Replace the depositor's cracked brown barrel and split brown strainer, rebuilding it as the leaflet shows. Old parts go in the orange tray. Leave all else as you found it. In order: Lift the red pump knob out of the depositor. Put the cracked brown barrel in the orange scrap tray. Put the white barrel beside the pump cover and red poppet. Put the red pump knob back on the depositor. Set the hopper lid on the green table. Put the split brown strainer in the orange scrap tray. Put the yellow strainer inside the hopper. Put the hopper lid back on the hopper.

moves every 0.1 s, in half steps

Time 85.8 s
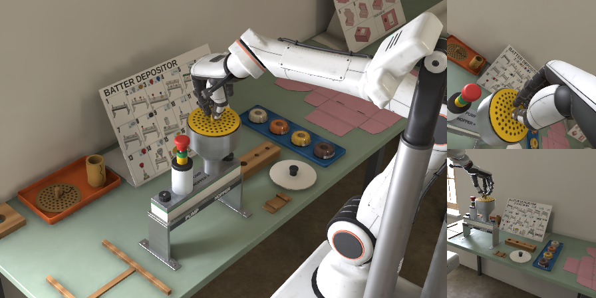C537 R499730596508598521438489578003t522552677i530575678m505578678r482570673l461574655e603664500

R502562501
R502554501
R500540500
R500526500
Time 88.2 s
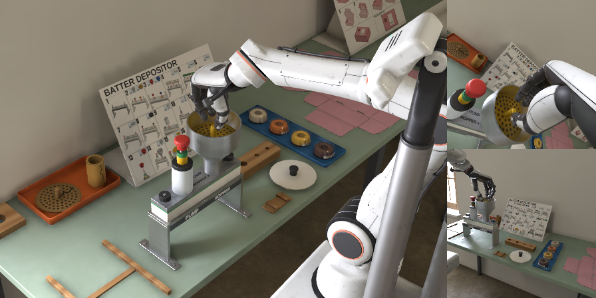C537 R500733596507598520438488578025t521543677i530590678m506590678r482590673l461594655e603664499

R532456528497500500500t500491500i500508500m500508500r500509500l500508500
R551468545496498502500t500492500
R569482561496498502500i500504500m500504500
R577506567496498502500
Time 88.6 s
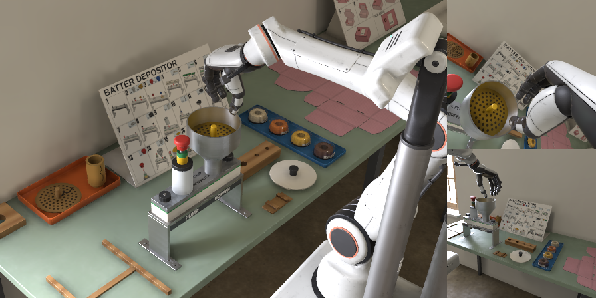C537 R509726605506598518437490577041t521535677i530597678m506598678r482599673l461601655e600665494

R577530567494498500500
R570554559494498500500
R563570550496498502500
R558580543497498500500
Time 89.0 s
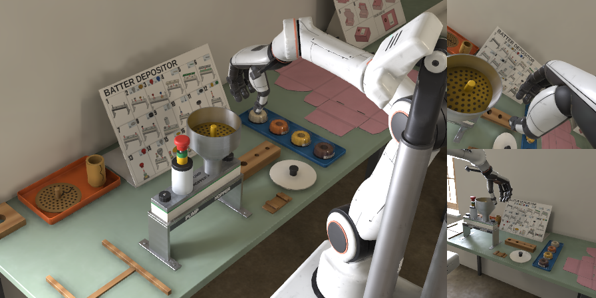C537 R524736618504599513436492576042t521535677i530598678m506598678r482599673l461601655e590663494

R555588540497498500500
R552590538497498500500
R551588536496498499500
R551588536494498500500
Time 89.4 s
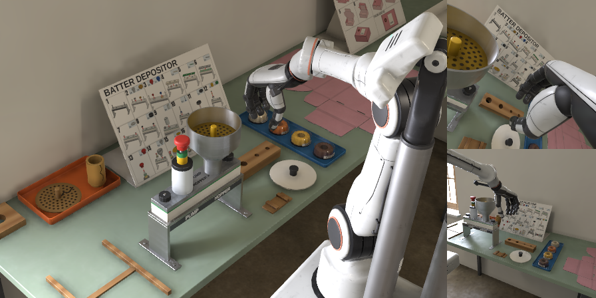C537 R536755626503600509435495576042t521535677i530598678m506598678r482599673l461601655e583661503

R552590535496498502500
R552590535496498502500
R551588536497496500500
R551590536496496499500
